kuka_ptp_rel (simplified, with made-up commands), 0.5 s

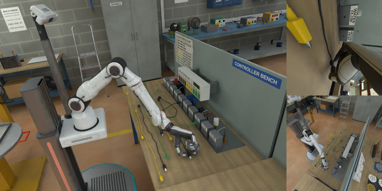R joints 21 47 107 53 -45 -72, 649 -373 14, -5 -78 -62, 100 -6 0, 10, tips 24 44 155, 25 90 157, 9 62 105, -14 57 93, -30 55 85. Torso joints 546. Base. Camera 278 -1170 912, 15 87 -47, 97 -22 -11

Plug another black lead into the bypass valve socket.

PTP_REL {A1 0.05, A2 0.75, A3 -0.28, A4 -0.34, A5 -0.39, A6 0.63}
GRIP(10.7)
